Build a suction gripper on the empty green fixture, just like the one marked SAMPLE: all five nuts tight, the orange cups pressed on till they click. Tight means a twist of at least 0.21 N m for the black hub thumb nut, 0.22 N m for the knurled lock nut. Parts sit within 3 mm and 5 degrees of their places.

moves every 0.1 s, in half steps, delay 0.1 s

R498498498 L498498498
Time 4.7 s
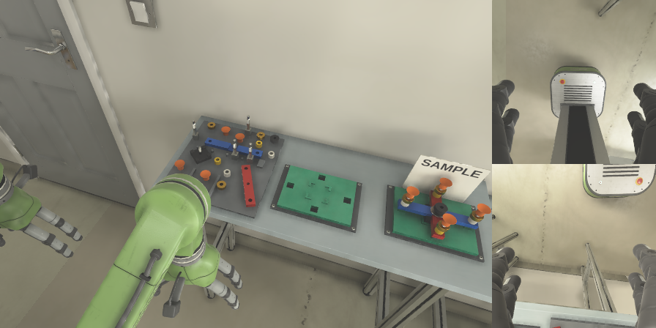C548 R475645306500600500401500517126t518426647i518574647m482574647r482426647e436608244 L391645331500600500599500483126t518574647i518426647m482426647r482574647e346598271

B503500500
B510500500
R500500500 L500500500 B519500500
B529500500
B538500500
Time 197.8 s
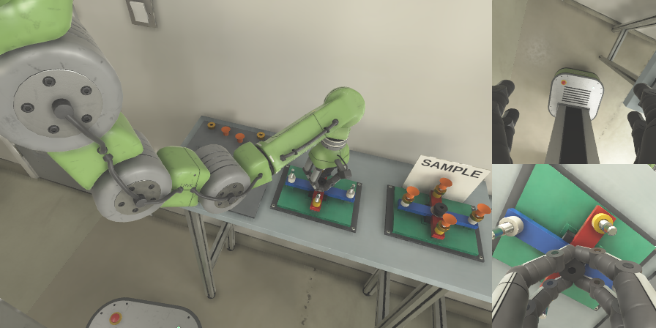C548 R549663382500600501402500482000t520496644i518506645m482507646r482491646e484609340 L391637412500600500600500501126t518574647i518426647m482426647r482574647e358597346

R498498498498614500500i500499500m500498499
R498498498498616500500t499497501i500501500m500498499r500502499
R498498498500616500500t499497501
R499498496500614500500m500498500r500501500
R499498496500614500500
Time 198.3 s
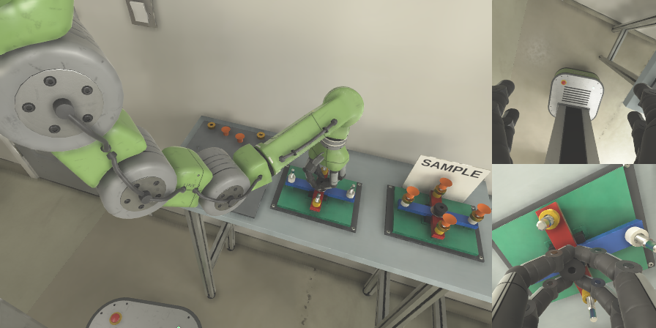C548 R549663382501600501442500581000t520495645i518507646m482508646r482491646e484611340 L391637412500600500600500501126t518574647i518426647m482426647r482574647e358597346

R499498496498614500500t499496502m500499500
R498498498500616500500
R496500497500616500500
R497500495500614500500
R497500495500614502500i500501501
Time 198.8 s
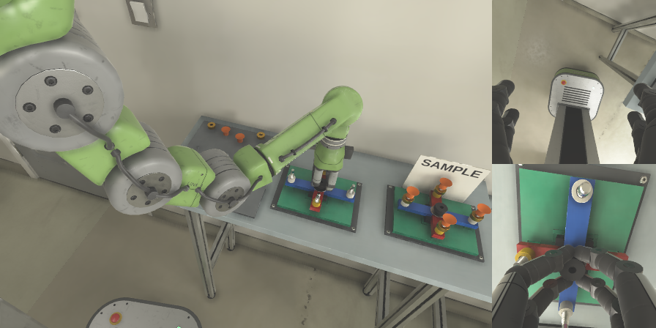C548 R550663382501600500529500596000t520494645i518507646m482509647r482491646e484612340 L391637412500600500600500501126t518574647i518426647m482426647r482574647e358597346

R497500495500616502500
R496500497500616500500
R494500497500614500500r500499500
R494500497500614500500t499495501i500503500m500501500r500498500
R494500497500608500500t499492501i500506500m500505500r500495500
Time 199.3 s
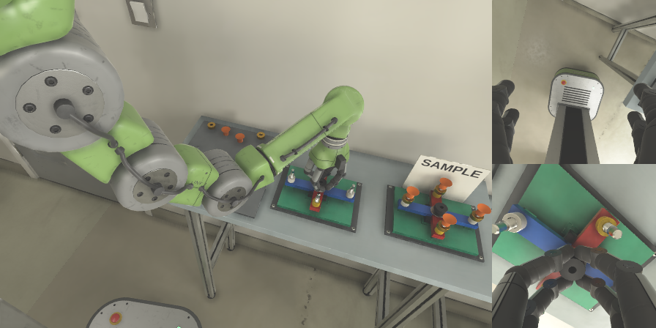C548 R550663382500600499597500525000t520494646i518508646m482509647r482491646e485613341 L391637412500600500600500501126t518574647i518426647m482426647r482574647e358597346

R494500497500570500500t499490501i500509500m500508500r500492500
R494500497500528500500t499491501i500509501r500492501
Rt498492501r500492501
R496498499t499497500i500502500
R498498500t499500500r500499500
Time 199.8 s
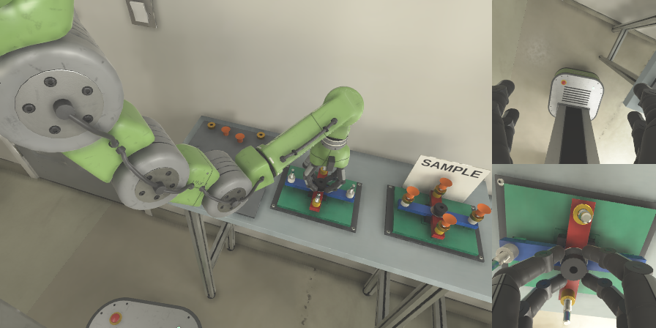C548 R549664382500600499599500484019t518482647i518517647m482517647r482483647e485613341 L391637412500600500600500501126t518574647i518426647m482426647r482574647e358597346

Rt500501500r500501500
R498498498500476500500
R498498498500432500500
R498498498500398500500
R496498499502386500500
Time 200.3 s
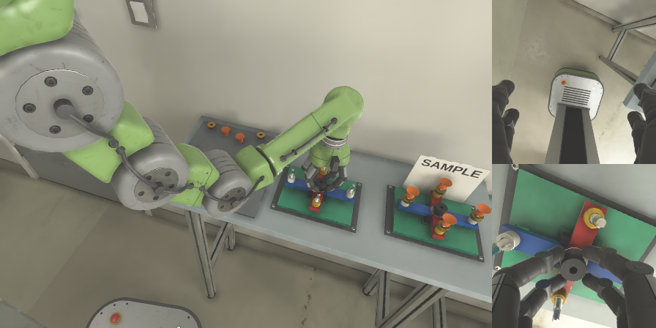C548 R549664382500600499597500525018t518483647i518517646m482517647r482483646e485613341 L391637412500600500600500501126t518574647i518426647m482426647r482574647e358597346

R496496499502386500500
R498496498500386500500
R498498498500386500500
R498498500500386500500
R498498498500386500500
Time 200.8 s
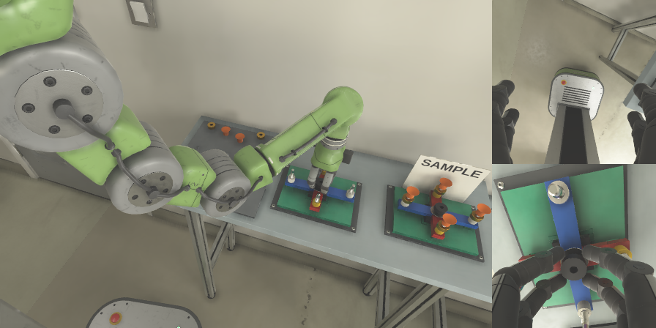C548 R549663382500600500539500592018t518483647i518517646m482517647r482483646e485613341 L391637412500600500600500501126t518574647i518426647m482426647r482574647e358597346

R498498498500386500500
R498498498500386500500
R498498500500386500500
R498498500500384500500
R496498497500384500500
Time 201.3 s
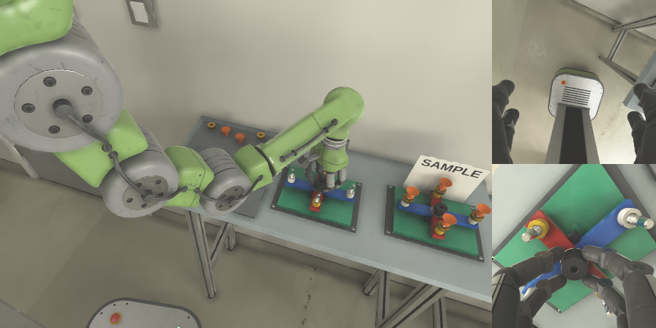C548 R549664382500600500442500582018t518483647i518517646m482517647r482483646e485611340 L391637412500600500600500501126t518574647i518426647m482426647r482574647e358597346

R496496497500386500500
R498496498500386498500
R498498498500386500500
R498498500500386500500
R498498500502386500500
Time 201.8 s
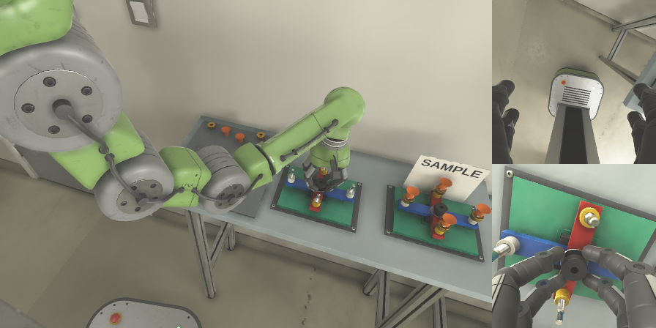C548 R549663382500600500401500483018t518483647i518517646m482517647r482483646e485609340 L391637412500600500600500501126t518574647i518426647m482426647r482574647e358597346

R498498500502384500500
R498496498500384500500
R498496498500386498500
R498498498500386498500
R496498499500386500500
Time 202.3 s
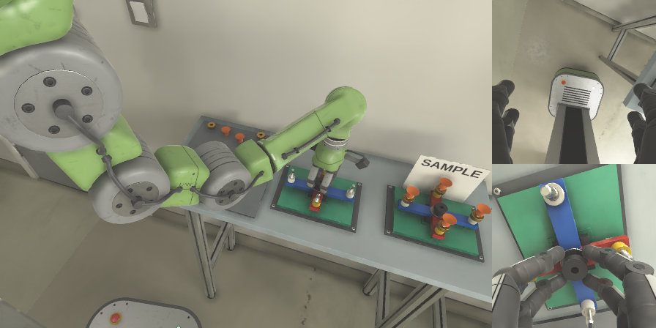C548 R550663382499600500454500411018t518483647i518517646m482517647r482483646e485607340 L391637412500600500600500501126t518574647i518426647m482426647r482574647e358597346

R496498499500386500500
R498498498500386500500
R498498498500386500500t500505500i500495500m500495500r500505500
R498496498500386500500
R498496500502386500500t500505500m500495500r500505500
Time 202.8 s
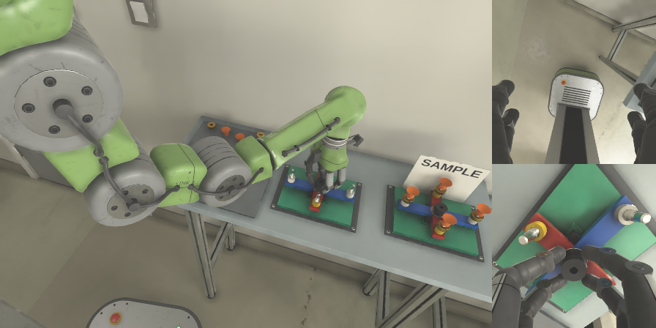C548 R549663382499600499552500414014t518485647i518515647m482515647r482485647e485604340 L391637412500600500600500501126t518574647i518426647m482426647r482574647e358597346

R498498500502386500500m500498500r500502500
R498498498500434500500t500508497i500489496m500488495r500512495
R498498498500520500500t500515492i500478489m500477488r500523488
R498498498500588500500t500517491i500476487m500475486r500524487
R498496498500612500500t500511494i500485492m500484492r500515493
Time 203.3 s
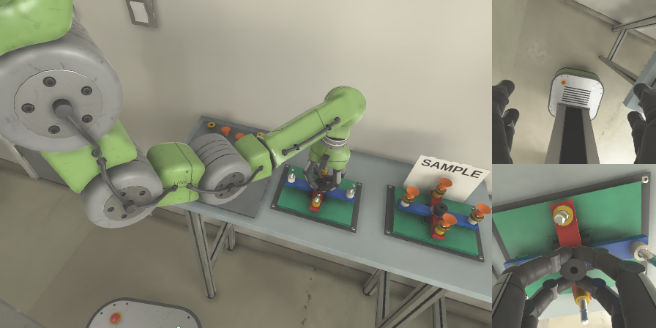C548 R549664382499600499582500442000t518491645i518507645m482508645r482492644e485603340 L391637412500600500600500501126t518574647i518426647m482426647r482574647e358597346

R498494500500614500500t500512493i500483491m500482490r500517491
R498496500500614498500t500515492i500480489m500479488r500521489
R498496500500616498500t499517491i500477486m500476486r500524486
R498496498500616500500i500476485m500475485r500525485
R498496500500614500500t499516492i500476486m500474485r500525485
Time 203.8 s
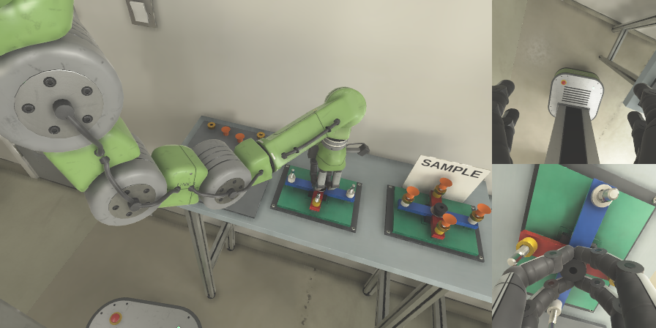C548 R549664382499600501483500401000t520498642i518504643m482506644r482493644e485606340 L391637412500600500600500501126t518574647i518426647m482426647r482574647e358597346

R498496500500614500500t499511494i500479488m500476486r500524486
R498496500500614500500t498510495i500481490m500478488r500522488
R498496498500616500500t498508496i500483491m500481490r500520490
R498496498498616500500t498506497i500485492m500484492r500517492
R498496498498614500500t498504498i500488494m500487494r500515494
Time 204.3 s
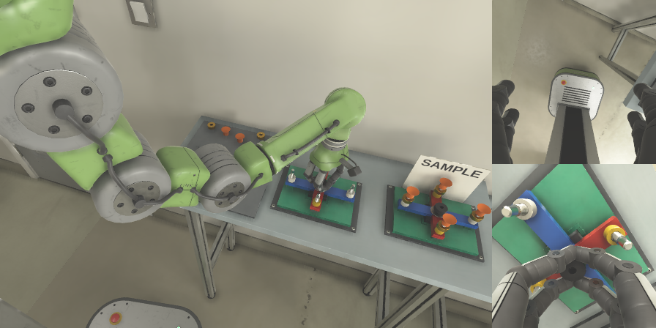C548 R549664382499600501411500454000t520498643i518505644m482505644r482493645e485608340 L391637412500600500600500501126t518574647i518426647m482426647r482574647e358597346

R498498498500614500500t498503499i500491496m500489495r500512495
R498498498500614500500t498501500i500493497m500491496r500510496
R498498498500616500500t498500500i500495498m500493497r500507497
R498498498500616500500t498498501i500497499m500496498r500505498
R498498498500614500500t498497501i500499500m500497499r500504499
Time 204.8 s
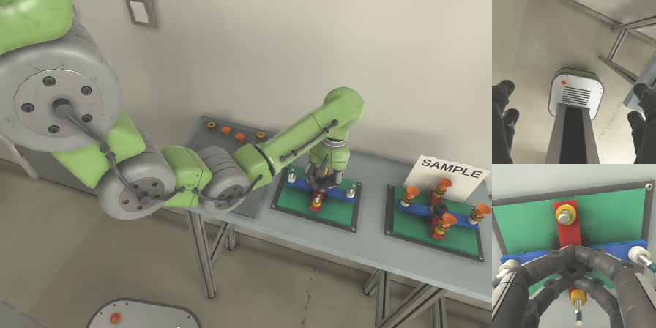C548 R549664382500600501414500551000t520497644i518505645m482506645r482493645e484610340 L391637412500600500600500501126t518574647i518426647m482426647r482574647e358597346

R498498498500614500500i500500501m500498499r500503499
R498498498500616500500t499497502i500501500m500499500r500502500
R499498496500616500500t499496502i500501500m500499500r500501500
R499498496500614500500m500499500
R498498498500614500500i500501501m500499500
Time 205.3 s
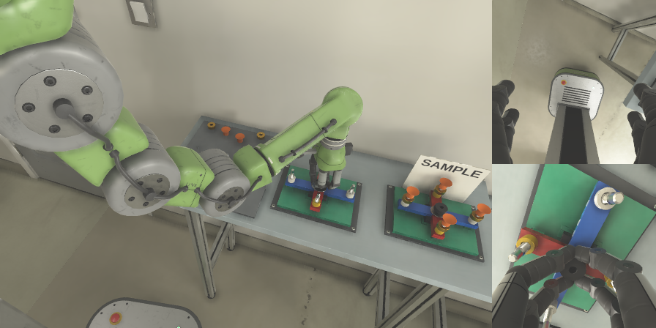C548 R549663382501600500499500600000t520496644i518506645m482508646r482492646e484612340 L391637412500600500600500501126t518574647i518426647m482426647r482574647e358597346

R496500497500616502500r500501500
R496500497500616502500i500502501m500499500r500501500
R496500497500614500500m500500499r500499500
R496500497500614500500m500501500
R496500497500614500500t499495502i500503500
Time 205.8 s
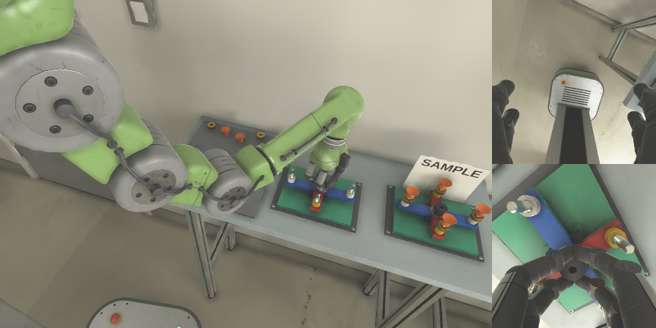C548 R550664382501600499585500553000t520496645i518506646m482508646r482492646e485613341 L391637412500600500600500501126t518574647i518426647m482426647r482574647e358597346

R496498497500614500500t499492502i500506501m500504501r500496501
R496500499500590500500t499489502i500509501m500507501r500493501
R496500499500548500500t499490501i500509501m500507500r500492500
Rt499493500i500508500m500506500r500492500
Rt499497500i500505500m500503500
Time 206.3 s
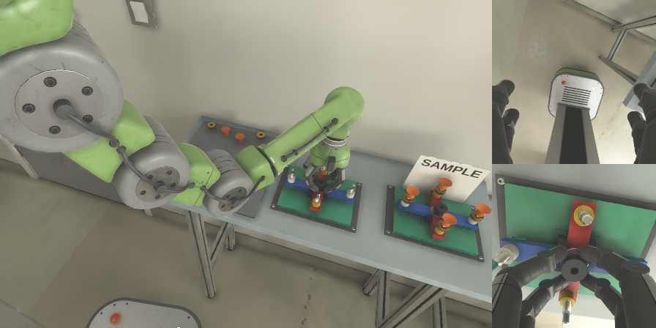C548 R549664382499600499599501484016t519484646i518516646m482516646r482484646e486613341 L391637412500600500600500501126t518574647i518426647m482426647r482574647e358597346

R498496498i500502500r500498500
R498496498500476498500
R498496498502434498500i500499500r500501500
R498498498502400500500
R498498498500388500500
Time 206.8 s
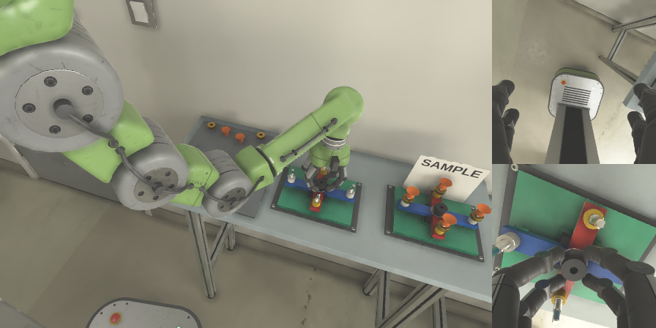C548 R549664382500600499597500524019t518483646i518517646m482517647r482483646e485613341 L391637412500600500600500501126t518574647i518426647m482426647r482574647e358597346

R498498500500386500500
R496498499500388500500
R496498497500388500500
R498498498500388500500
R498498498500388500500
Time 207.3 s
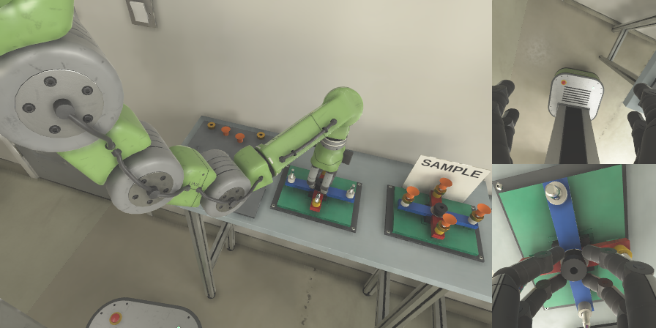C548 R549664382501600500541500591018t518483646i518517646m482517647r482483646e485613341 L391637412500600500600500501126t518574647i518426647m482426647r482574647e358597346

R498496498500386500500
R496498497500386500500
R498496500500388500500
R498498500500388500500
R498498498500388500500
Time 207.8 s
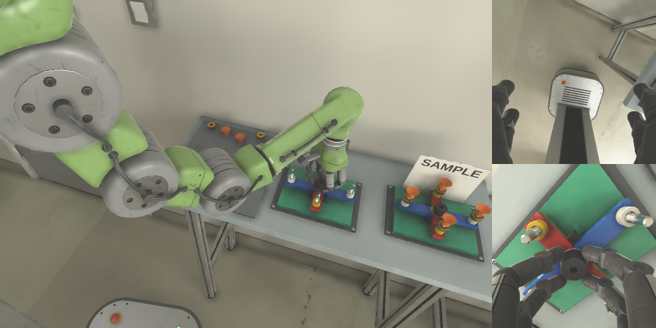C548 R549664382500600500445500584018t518483646i518517646m482517647r482483646e485611340 L391637412500600500600500501126t518574647i518426647m482426647r482574647e358597346

R498498498500388500500
R498496498500388498500
R498498498500386500500
R498498498500386500500
R498496500502388500500
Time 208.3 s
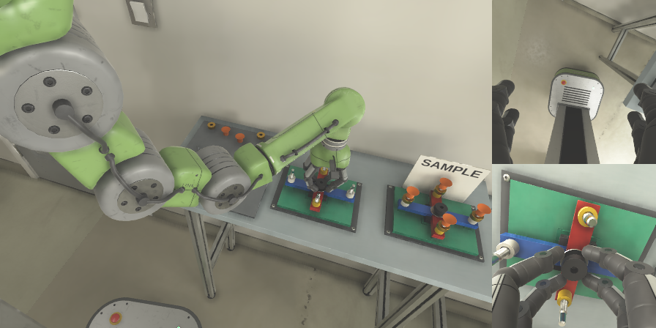C548 R550663382500600500401500488018t518483646i518517646m482517647r482483646e485609340 L391637412500600500600500501126t518574647i518426647m482426647r482574647e358597346

R496498499502388500500
R496498497500388500500
R498498498500386498500
R498496500500386498500t500504500i500496500m500495500r500504500
R498498500500388500500
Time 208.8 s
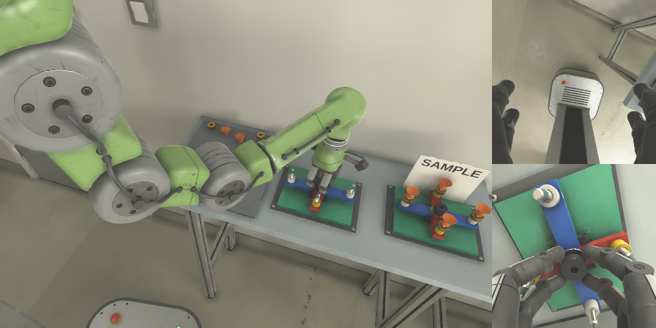C548 R550663382499600501448500414018t518483646i518517646m482517647r482483646e485607340 L391637412500600500600500501126t518574647i518426647m482426647r482574647e358597346

R498498498500388500500t500504500i500496500m500495500r500504500
R498496498500388500500t500504500i500496500m500496500r500504500
Rt500501499i500498499m500497499r500502499
R498498498500520500500t500508497i500487495m500487495r500513495
R498498498500586500500t500515492i500477488m500477487r500523488
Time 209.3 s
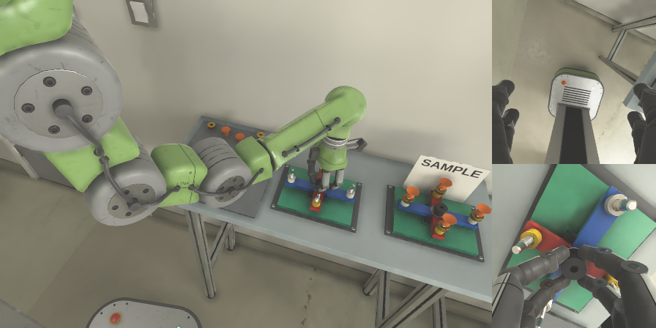C548 R549663382499600500516500401007t518488646i518511646m482510646r482489646e485605340 L391637412500600500600500501126t518574647i518426647m482426647r482574647e358597346

R498498498500612500500t500519491i500474486m500473485r500526486
R500496500500614498500t500518490i500475484m500474483r500526484
R500494500500612498500i500476485m500475485r500525485
R498496500500612498500t499516491i500474485m500475485r500526485
R498496498500612500500i500475486
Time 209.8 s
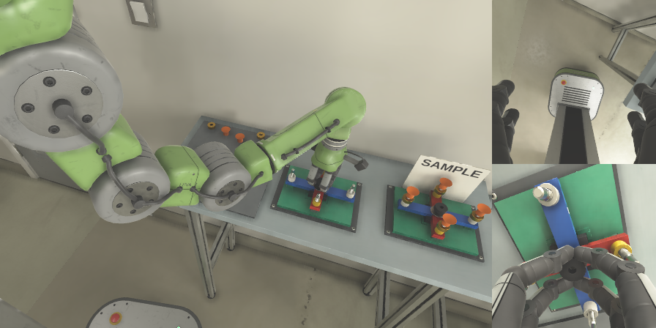C548 R549664382499600500433500426000t520494644i518506644m482502643r482496643e485607340 L391637412500600500600500501126t518574647i518426647m482426647r482574647e358597346

R500496498500612500500m500479487r500522488
R500496498500614500500
R500496498500614498500t498515493i500477487m500480488r500520489
R500496498500612498500t498514493i500478488m500481489r500518489
R501496496500612500500t498513494i500479489m500482490r500517490
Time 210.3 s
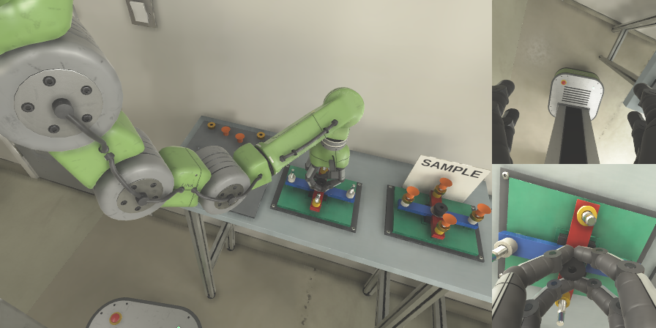C548 R549664382500600501401500517000t520494644i518507644m482503643r482497643e484610340 L391637412500600500600500501126t518574647i518426647m482426647r482574647e358597346

R501496496500612500500t498511494i500481490m500484491r500515491
R501498496500614500500t498510495i500483491m500486492r500513493
R498498498500614500500t498509496i500484493m500487494r500511494
R499498496500612500500t498508496i500486493m500489494r500510495
R499498496500612498500m500489494r500509495
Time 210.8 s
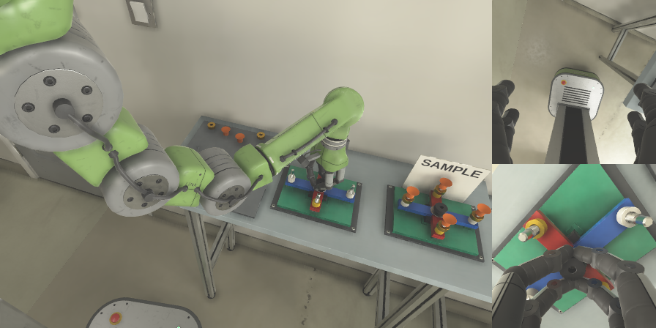C548 R549664382500600500461500592000t520493645i518507645m482503644r482497643e485611340 L391637412500600500600500501126t518574647i518426647m482426647r482574647e358597346

R499498496500614498500t499507496i500488494m500490495r500507496
R499498496500614500500t499507497i500489495m500491495r500506497
R499498496500590500500m500490495
R499498496500548500500t499510496i500487494m500486493r500508496
Rt499511495
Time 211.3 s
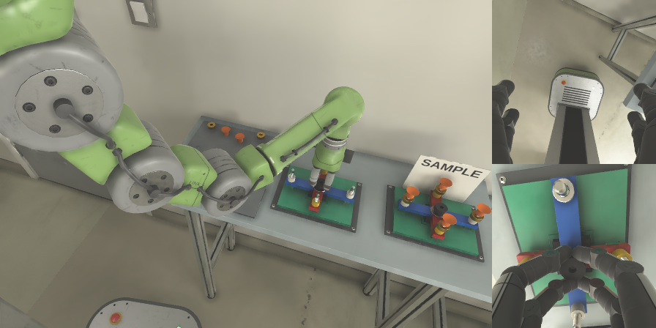C548 R550664382500600500548500588000t520491646i518506644m482506645r482499643e485612341 L391637412500600500600500501126t518574647i518426647m482426647r482574647e358597346

Ri500487494m500484493r500508496
Rm500485493
R497498495498514498500t499510496i500488495m500486494r500507497
R497498495498536498500i500489495r500506497
R497498495500552500500t499509496i500490495m500487494r500505497
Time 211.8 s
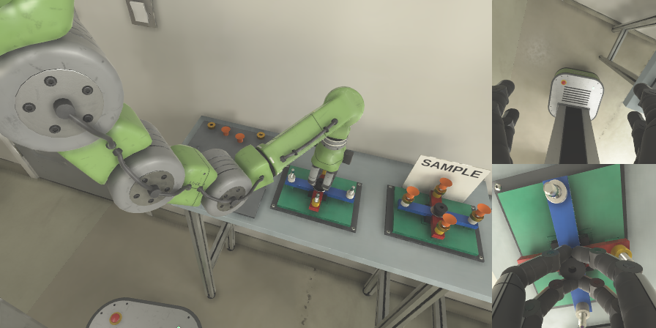C548 R550664382501600499554500584000t520491646i518505644m482507646r482499643e485612341 L391637412500600500600500501126t518574647i518426647m482426647r482574647e358597346

R497498495500560500500t499508497i500492496m500488495r500503498
R496498497500548500500i500494497m500490495r500501499
R496496497498526500500t499507498i500495498m500490496
Rt499506498i500497499m500490496r500499501
Ri500498499m500492496r500498501
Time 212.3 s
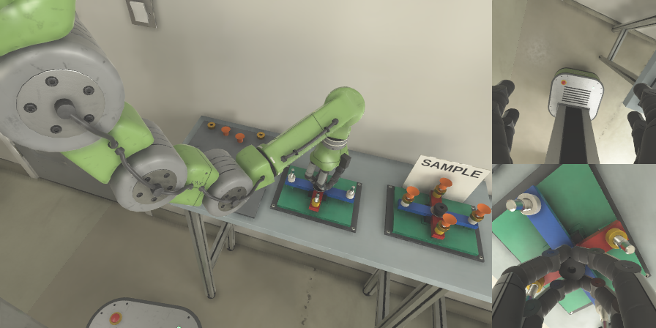C548 R550664382500600499579501561000t520491646i518503644m482509647r482501642e485613341 L391637412500600500600500501126t518574647i518426647m482426647r482574647e358597346

Rt499505498i500499500m500492497r500496501
R494496497500496498500t499503499i500501501m500494498r500495502
R494496497500486498500t499498500i500507502m500500499r500489503
R494496497500476500500t499493500i500513502m500508500r500483504
R497498495500472500500t499491500i500515502m500511500r500481504
R495488495500478500500t498496501i500509502m500506501r500485504
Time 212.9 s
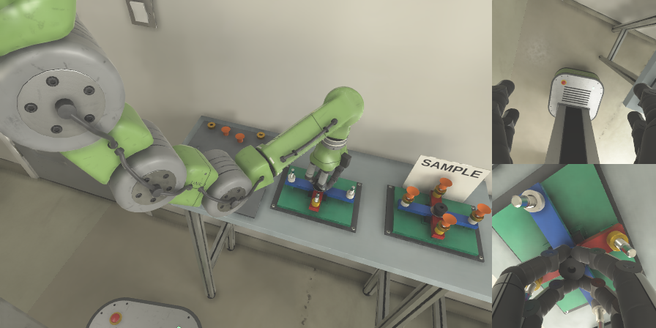C548 R550664382501600500573500568003t520489646i518507645m482510646r482498643e485613341 L391637412500600500600500501126t518574647i518426647m482426647r482574647e358597346

R492474497500488500500t499495500i500508501m500505500r500484503
R484454501500488500500t499498500i500503500m500503500r500494500
R463440502498478500500t500498500r500498500
R437444501498460500500
R410462502500442500500
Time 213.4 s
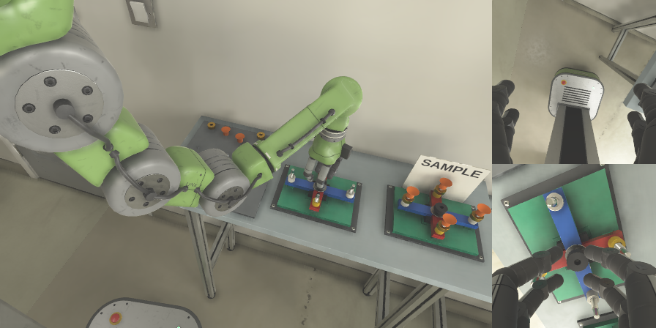C548 R545654382501600500558500582023t518481647i518519646m482519647r482480647e481612340 L391637412500600500600500501126t518574647i518426647m482426647r482574647e358597346

R392484501500430502500
R386500502498426502500
R386510502498426502500
R388514503500426502500
R388516503500426502500
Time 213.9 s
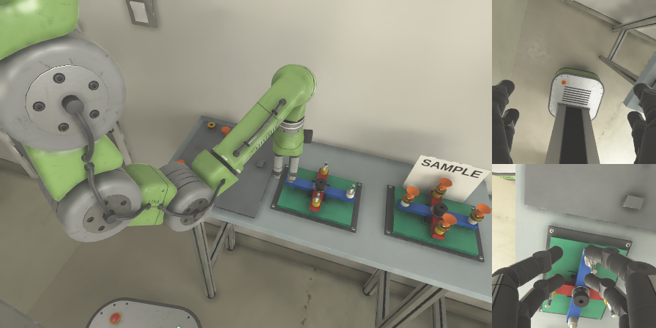C548 R521651383502600500507500600023t518481647i518520646m482520647r482480647e466615333 L391637412500600500600500501126t518574647i518426647m482426647r482574647e358597346

R388516503500426502500
R388516503498426502500
R388514503498428502500
R386514502500426502500
R386516500499426504500
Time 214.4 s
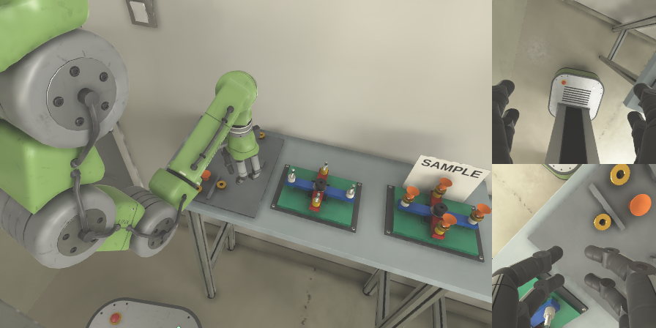C548 R493655384502600500445501584023t518481647i518520646m482520647r482480647e452617322 L391637412500600500600500501126t518574647i518426647m482426647r482574647e358597346

R392516501500430502500
R400514501500434502500
R423516501502448502500
R451520500501468504500
R476518500500484502500
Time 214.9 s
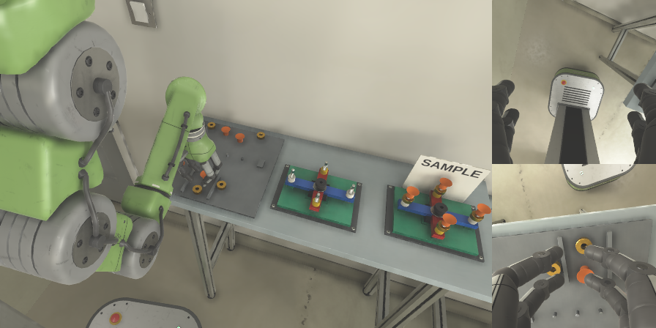C548 R467659385502600501408501540023t518481647i518520646m482520647r482480647e448617312 L391637412500600500600500501126t518574647i518426647m482426647r482574647e358597346

R490510500
hold
Re497486493
hold
hold
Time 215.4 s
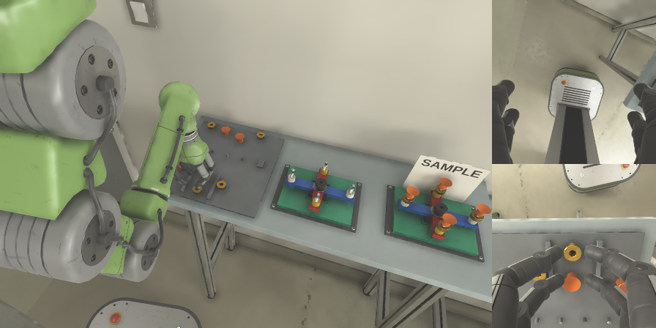C548 R464662385501600500406501533023t518481647i518520646m482520647r482480647e448617311 L391637412500600500600500501126t518574647i518426647m482426647r482574647e358597346

hold
hold
R502516498
R504532501
R502544500
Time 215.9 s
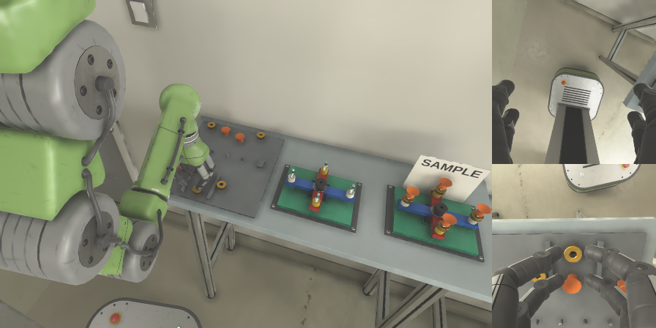C548 R464664385501600500406500533023t518481647i518520646m482520647r482480647e448617311 L391637412500600500600500501126t518574647i518426647m482426647r482574647e358597346

R500546500t500503500i500498500m500497500r500503500
R500538498t500505500i500496500m500495500r500505500
R500524498502500500500t500505500r500505500
R498510498t500505500i500496500m500495500r500505500
Rt500505500i500496500m500495500r500505500
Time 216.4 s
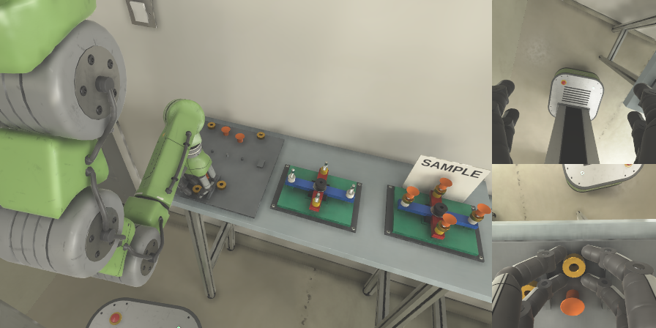C548 R465673385500600500406500533014t518486647i518516646m482515647r482485647e447620311 L391637412500600500600500501126t518574647i518426647m482426647r482574647e358597346

Rt500505500i500496500m500495500r500505500
Rt500505500i500496500m500495500r500506500
Rt500505500i500496500m500495500r500506500
Rt500505500i500496500m500495500r500506500
Ri500496501m500494500
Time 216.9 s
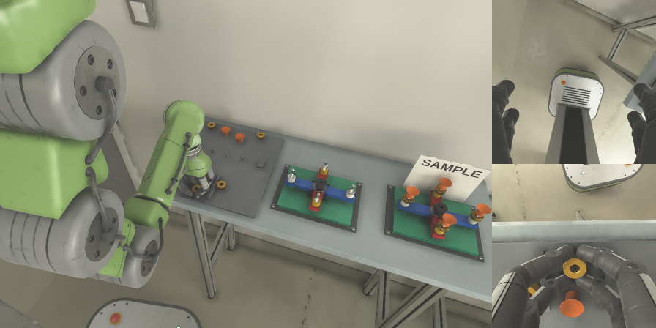C548 R465673385500600501406500533001t518493647i518511647m482509647r482492647e447620310 L391637412500600500600500501126t518574647i518426647m482426647r482574647e358597346

Rt500502499i500499500m500497499r500503499
Rt500505497i500493497m500492496r500509496
Rt500509495i500487493m500486492r500515492
R500496498t500512494i500483492m500482491r500519491
R500492498
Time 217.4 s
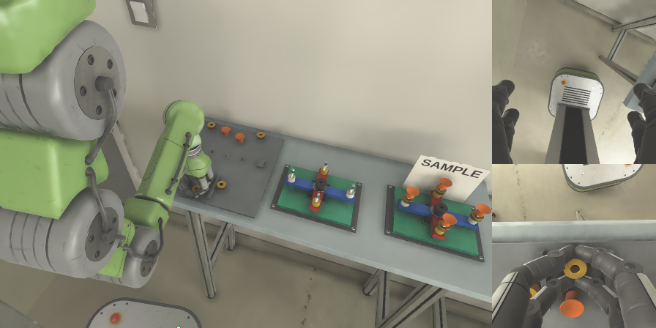C548 R465673385500600501406500533000t519496646i518508646m482506646r482495647e447620310 L391637412500600500600500501126t518574647i518426647m482426647r482574647e358597346

R500488498r500517491
R498486498
R498488498
hold
hold
